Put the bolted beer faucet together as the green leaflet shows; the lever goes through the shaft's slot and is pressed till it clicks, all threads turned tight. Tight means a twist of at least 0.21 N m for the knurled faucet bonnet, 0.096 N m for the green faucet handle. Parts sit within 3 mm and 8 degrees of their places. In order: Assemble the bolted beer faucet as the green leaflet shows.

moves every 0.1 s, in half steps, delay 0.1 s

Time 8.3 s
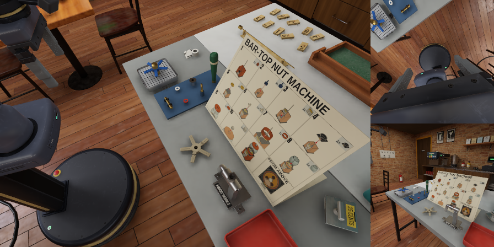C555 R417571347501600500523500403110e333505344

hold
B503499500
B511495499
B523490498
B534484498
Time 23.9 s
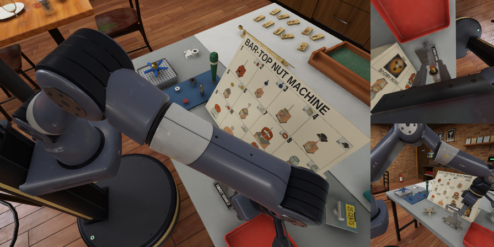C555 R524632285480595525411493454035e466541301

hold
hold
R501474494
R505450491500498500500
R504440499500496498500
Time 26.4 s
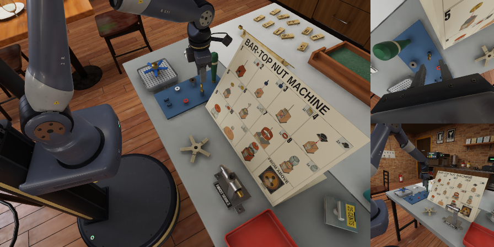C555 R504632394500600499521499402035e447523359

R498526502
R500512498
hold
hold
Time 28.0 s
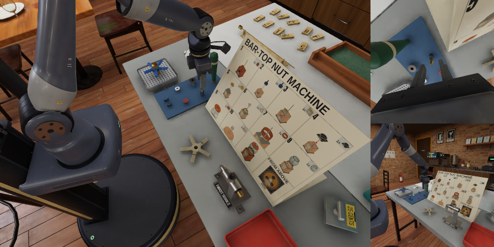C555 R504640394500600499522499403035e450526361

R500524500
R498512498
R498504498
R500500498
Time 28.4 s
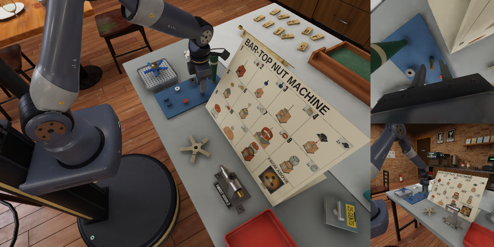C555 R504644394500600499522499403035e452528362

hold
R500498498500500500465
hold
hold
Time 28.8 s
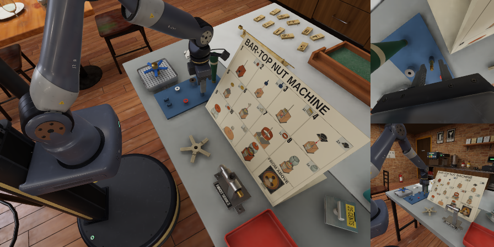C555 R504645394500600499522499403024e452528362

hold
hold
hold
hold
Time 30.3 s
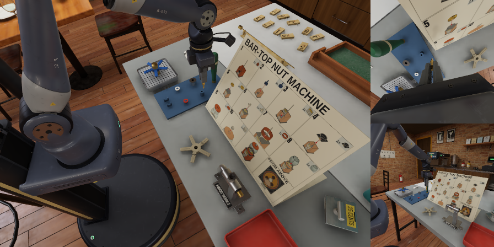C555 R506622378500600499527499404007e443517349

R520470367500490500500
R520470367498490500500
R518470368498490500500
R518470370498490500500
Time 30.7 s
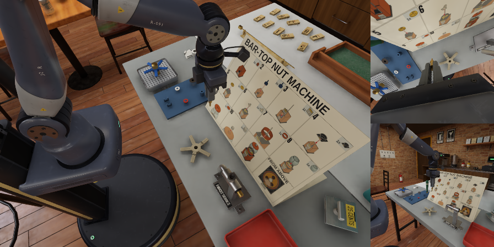C555 R511616349499600499534500406007e440514337

R520472369498490502500
R520472369498490502500
R520470369498490500500
R520472371500490500500
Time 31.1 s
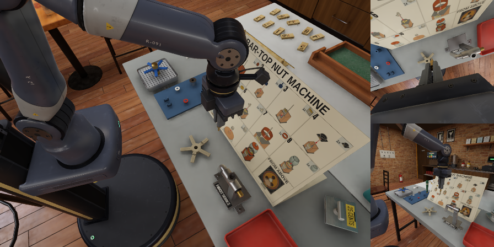C555 R516609321499600499541500409007e441514327

R518478382500492500500
R515484392498492500500
R512500419498494500500
R507518444498496500500
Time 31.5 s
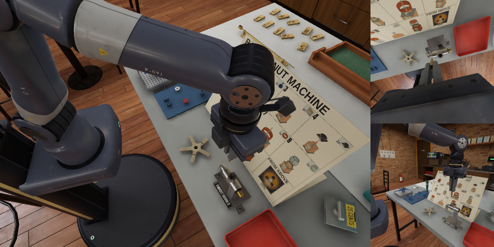C555 R519606298498600499546500411007e444517318

R504524471
R501520492
R500512500
R500506500
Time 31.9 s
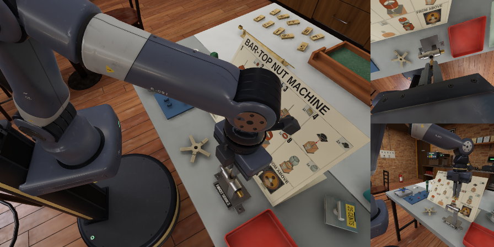C555 R520611295498600498547499412007e447519317

hold
hold
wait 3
R496498503
hold
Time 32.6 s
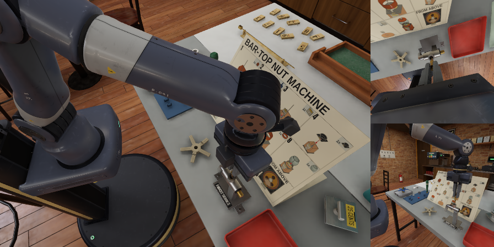C555 R520611295498600498547499412007e447519317

hold
R500500500
hold
hold
R498500502
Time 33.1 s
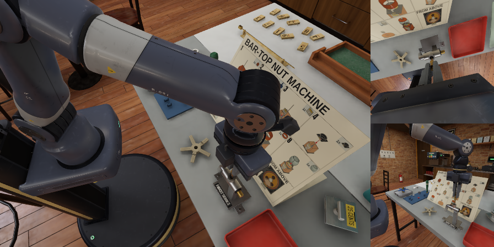C555 R520611295498600498547499412007e447519317

R498502502
R498506500
R498510500
R498510500
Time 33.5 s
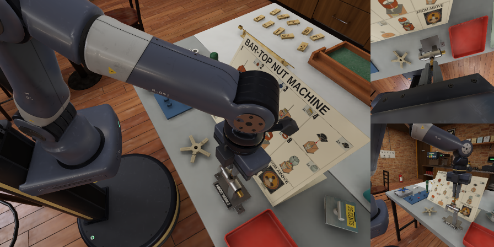C555 R520613295498600498547499412007e447519317

R498510500
R498510500
R500508500
R500508500
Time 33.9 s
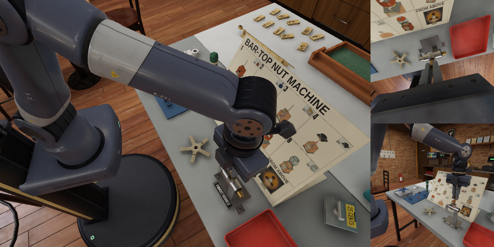C555 R520615295498600498547499412007e448520317

R498510500
R498510500
R498510500
R498510500
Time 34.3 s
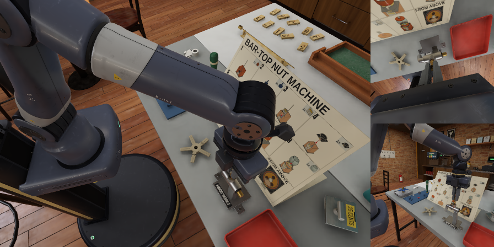C555 R520617295498600498547499412007e449520316

R498512500
R498514500
R498514500
R498512500
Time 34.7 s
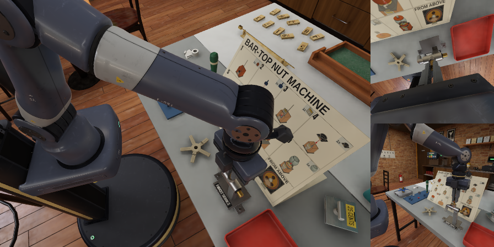C555 R520619295498600498547499412007e450521316

R498516500
R498518500
R498520500
hold
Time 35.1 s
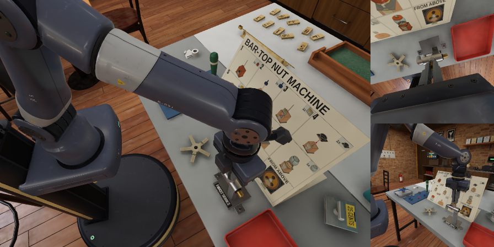C555 R520621295499600498547499412007e450521316

hold
R498506500
R498500500
R498498500
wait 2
R498498500500500500523
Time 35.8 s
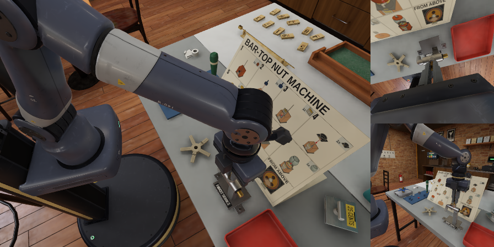C555 R520621295498600498547499412007e450521316

hold
hold
hold
hold
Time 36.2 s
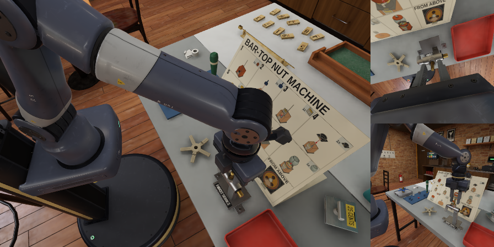C555 R520620295498600498547499412030e450521316

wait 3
R498474500
R498450502
R494438513500500500500
R488444528500500500510
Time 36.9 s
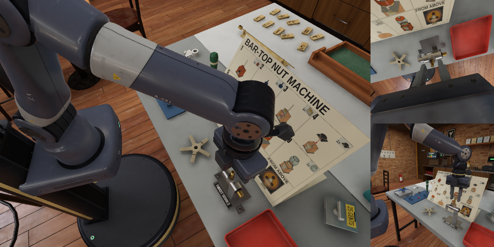C555 R520614296498600498547499412030e446518317

R479466558
R467492586
R458516608
R454528619
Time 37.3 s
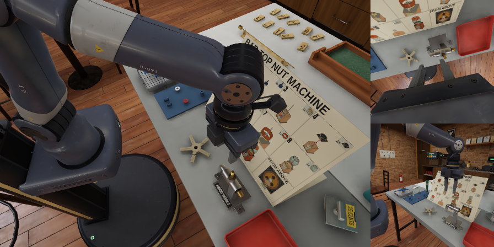C555 R514608310499600498547499412040e439514325

R450534623
R452534621502500500500
R452534623
R452534623
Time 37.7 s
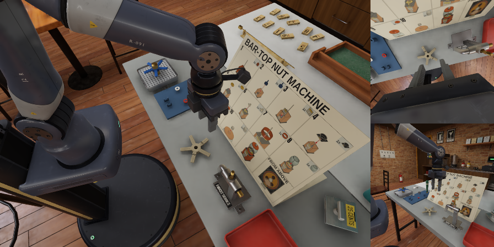C555 R504616337499600498547499412040e434511334

R452534621
R452536623502500498500
R454536623
R454534623
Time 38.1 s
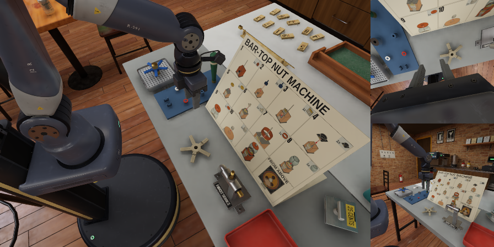C555 R493624363500600498547498412040e433512344

R454534623
R454536623
R457542614
R461550601
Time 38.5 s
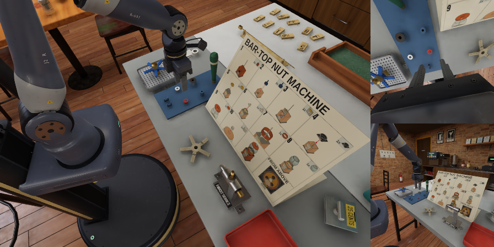C555 R483631390500600498547498412040e435516357

R473558573
R486558541
R495546519
R499530504502500498500
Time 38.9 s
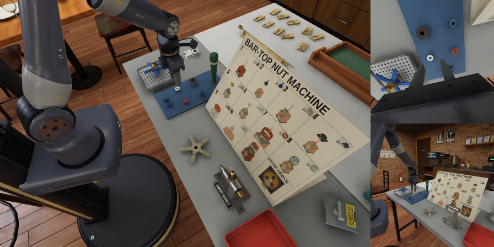C555 R478644404499600498547499412040e439522367

R500514498
R500504498502500500500
hold
hold
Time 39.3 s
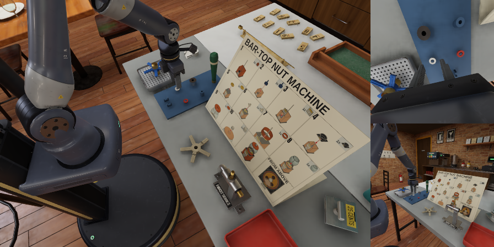C555 R478647404500600499547499412040e440523368

hold
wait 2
R501498496
hold
hold
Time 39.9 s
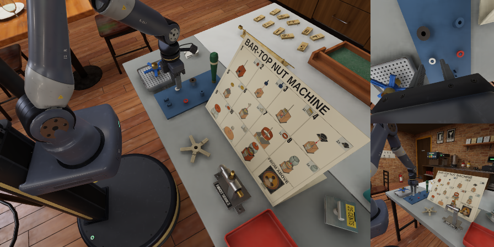C555 R478647404500600499547499412040e440523367

hold
R500518498
R499534496
R499534496
R499522496
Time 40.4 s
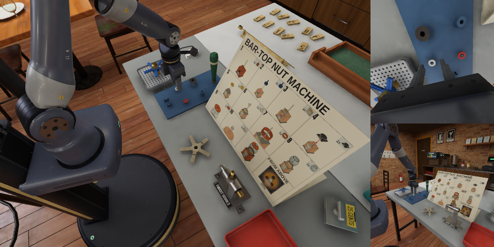C555 R478651403500600499547499412040e442525370

R500510498
R500502498
hold
R500500498500500500460
hold
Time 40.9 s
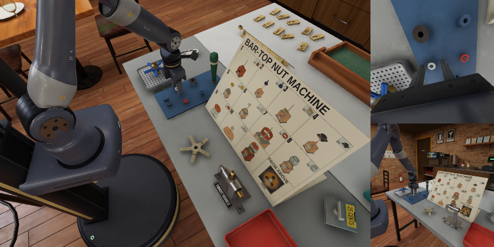C555 R478654403500600499547499412040e443526370

hold
hold
hold
hold
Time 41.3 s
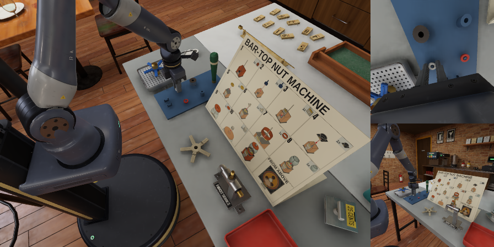C555 R478654403500600499547499412019e443526370

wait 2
R500474498
R499450494
R505434481
R514432461
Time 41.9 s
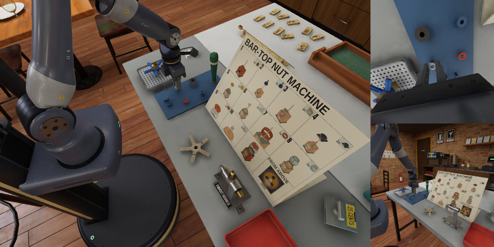C555 R478647403500600499547499412018e439522366

R525436429
R533446404
R539456389
R542462382
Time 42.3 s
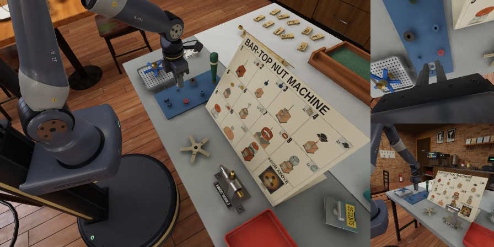C555 R486633383500600500547500412018e436515352

R544464380
R546464379
R546464377
R544464380500500500500
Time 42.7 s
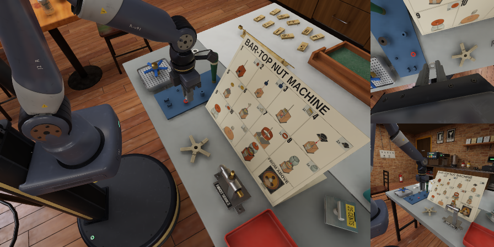C555 R495626361500600500547500412018e434512340

R544464380
R546466379
R546466379
R546466379
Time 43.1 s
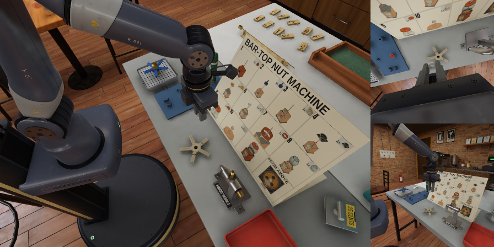C555 R504618335500600500547500412018e436512331

R546464379
R544466382
R540472393
R537482403
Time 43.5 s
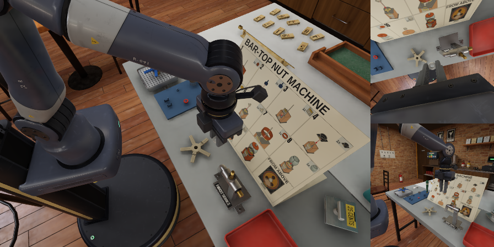C555 R514611310500600500547500412018e441515322

R529500425
R518516449
R508522474
R503520491
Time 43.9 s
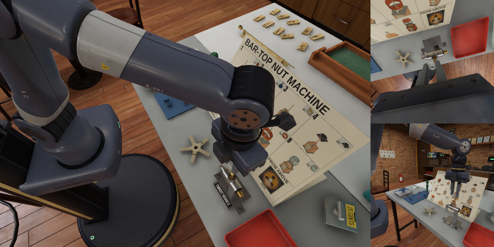C555 R520612295500600499547500412018e446519316

R500512500
R498504500
hold
hold
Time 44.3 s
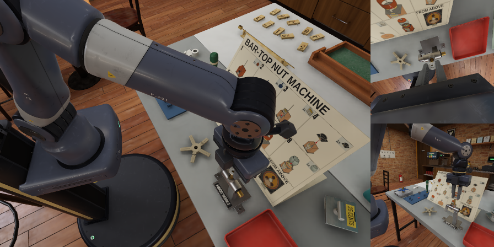C555 R520614295500600499547499412018e447519316

hold
hold
hold
R498500502
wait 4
R498502500
R498504500
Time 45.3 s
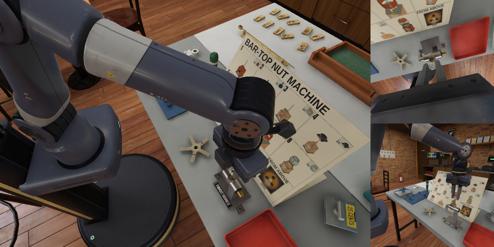C555 R520614295500600499547499412018e447519316

R498508500
R500508500
R500510500
R498508500
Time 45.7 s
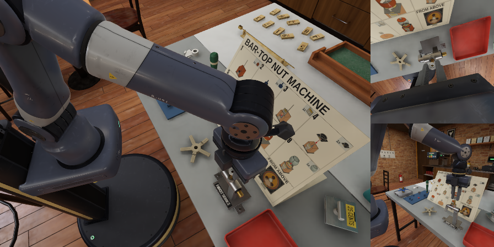C555 R520616295500600499547499412018e448520316

R498508500
R498508498
R498510498
R498510500
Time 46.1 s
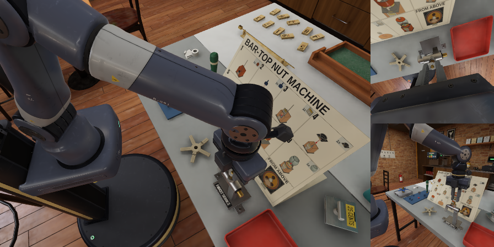C555 R520618295500600499547499412018e449520316

R500510500
R500508500
R498508500
R498508500
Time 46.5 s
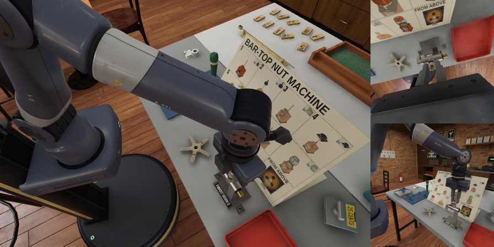C555 R520621295500600499547499412018e449521316

R498510500
R498510500
R498508500
R498508500
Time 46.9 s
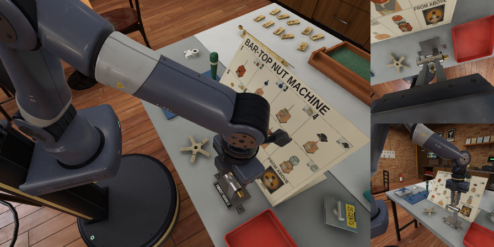C555 R520623295500600499547499412018e450521315

R498510500
R498498500
hold
hold
R500500498
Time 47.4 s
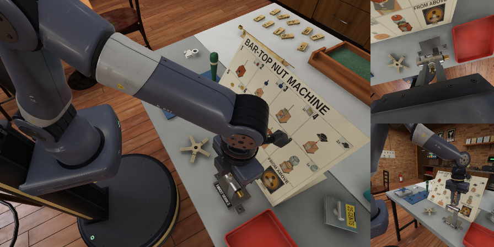C555 R520623295500600499547499412018e450521315

hold
hold
R498500500500500500510
hold
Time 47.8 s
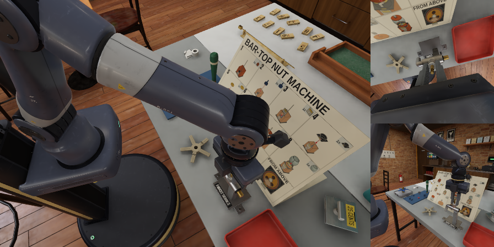C555 R520623295500600499547499412025e450521315

hold
R500498500
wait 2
R498476500
R498452500
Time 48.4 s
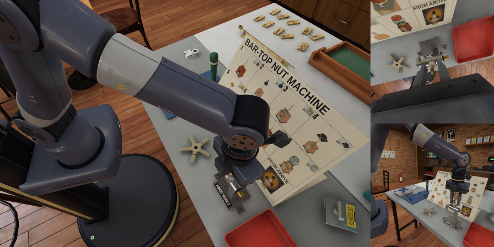C555 R520622295500600499547499412028e450521316

R498432500
R497428507500500500512
R492438524
R484460543
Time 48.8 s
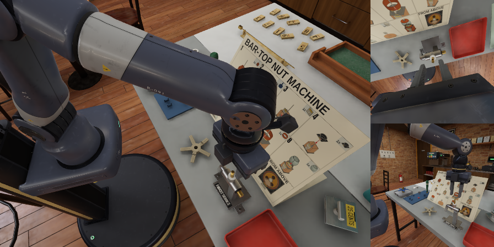C555 R519607297500600499547499412040e444517318

R474492569
R466518590
R460534607
R458538610
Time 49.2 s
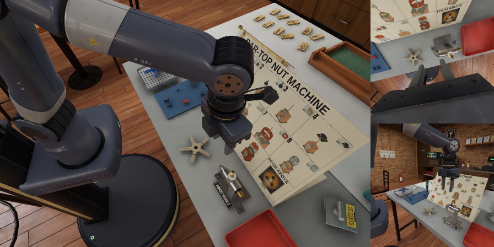C555 R513610316500600499547499412040e438513325

R457540614
R459540614
R459540614
R459540612
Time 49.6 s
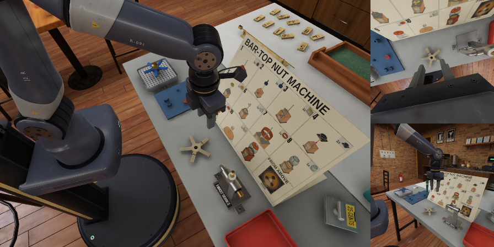C555 R503619341500600499547499412040e435512334

R459540612
R459542614
R459542616502500500500
R461542611
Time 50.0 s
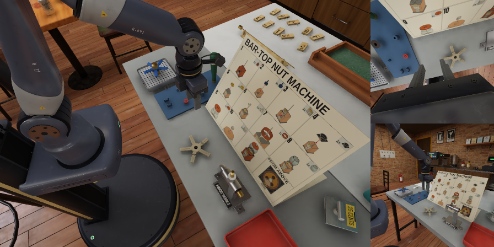C555 R495628365500600499547499412040e436513344

R462548603
R467554586
R479560558
R491558530
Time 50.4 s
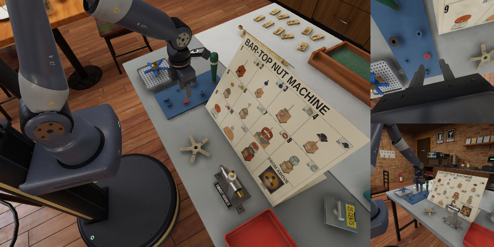C555 R488640384500600499547499412040e440518355

R496544511
R498526502
R500512498
hold
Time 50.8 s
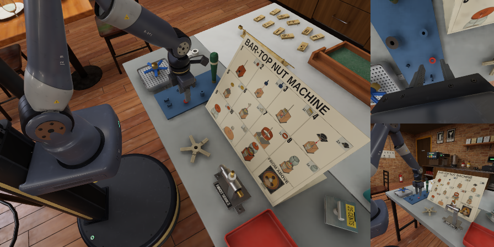C555 R487647386500600500547500412040e444521358

hold
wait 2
R500518500
R502534500
R502534498
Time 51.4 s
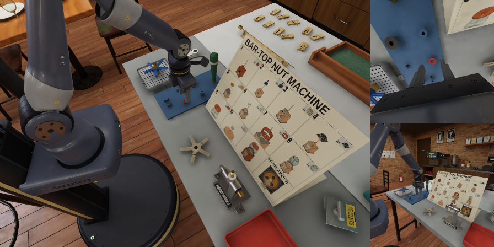C555 R487649386500600500547500412040e447523360

R500522498
R498510498
hold
R500500498
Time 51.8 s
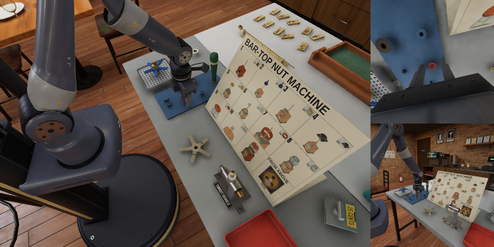C555 R487654386500600500547500412040e448525361

R500500498500500500460
hold
hold
hold
